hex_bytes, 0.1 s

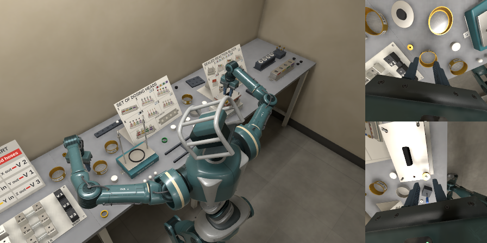R 295 1072 1326, 0 100 0, 74 0 -67, 33. L -501 1115 772, 0 100 0, 100 0 -4, 37. Base. Camera 2094, 0 71 71, 100 0 0

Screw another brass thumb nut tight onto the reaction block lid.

800800800800800800B2B7E2759904800800800A94800800800
